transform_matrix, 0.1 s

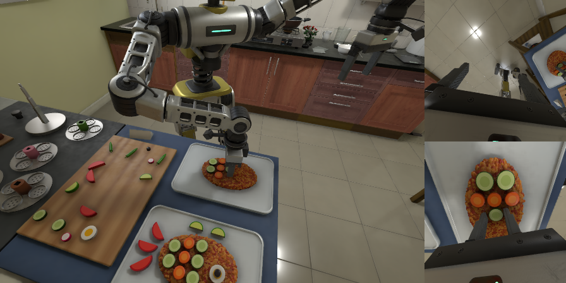R 434 -101 841, 0 0 -100, -88 47 0, 36. L 439 322 1122, 0 0 -100, 0 -100 0, 110. Base. Camera 776 -356 1357, -65 34 -68, 42 90 5
right matrix: -0.471 -0.882 0.001 0.434 -0.882 0.471 -0.005 -0.101 0.004 -0.003 -1.000 0.841; gripper: 0.036
left matrix: 1.000 0.000 0.000 0.439 0.000 -1.000 0.000 0.322 0.000 0.000 -1.000 1.122; gripper: 0.110
base: 0.000 0.000 0.000

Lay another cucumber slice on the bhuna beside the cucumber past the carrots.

right matrix: -0.471 -0.882 0.001 0.434 -0.882 0.471 -0.004 -0.101 0.003 -0.003 -1.000 0.844
